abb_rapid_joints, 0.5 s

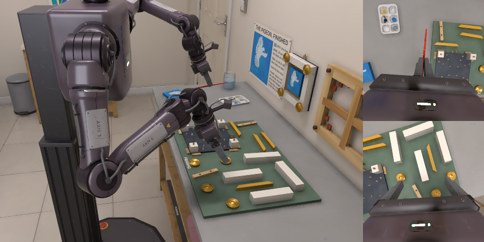R joints 1 25 -37 126 5 -88 39, 440 -95 145, 50 0 -87, 0 -100 0, 110. L joints -29 97 17 126 -58 -21 135, 439 363 197, 41 7 -91, 18 -98 0, 3. Torso joints 760. Base. Camera 282 -979 725, 2 88 -47, 100 -2 1
T_ROB_R: MoveAbsJ [0.8,24.7,-37.3,125.5,4.8,-88.0,39.2], vmax, fine, tool0;
T_ROB_R: g_MoveTo 110.0;
T_ROB_L: MoveAbsJ [-29.3,97.4,16.6,126.1,-58.5,-20.9,135.3], vmax, fine, tool0;
T_ROB_L: g_MoveTo 3.4;
Set_torso [760.3];
Set_base [0.0,0.0,0.0];

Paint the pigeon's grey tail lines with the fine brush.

T_ROB_R: MoveAbsJ [0.7,24.7,-37.2,125.6,4.8,-88.0,39.1], vmax, fine, tool0;
T_ROB_L: MoveAbsJ [-29.4,97.6,16.6,126.1,-58.4,-20.9,135.5], vmax, fine, tool0;
T_ROB_L: g_MoveTo 0.0;
Set_base [-0.9,0.0,18.4];
